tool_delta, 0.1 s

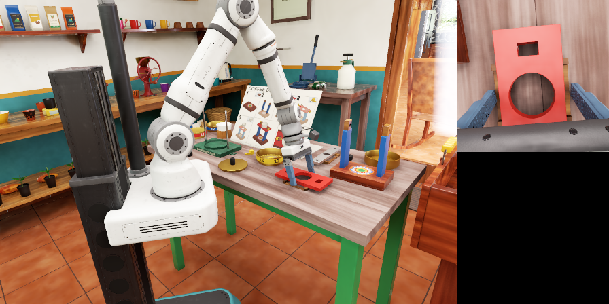R 234 456 898, 19 96 -21, -72 -1 -70, 106. Base. Camera 477, -2 36 93, 100 6 0

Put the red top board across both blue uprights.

R500500500500500500469 B500500500
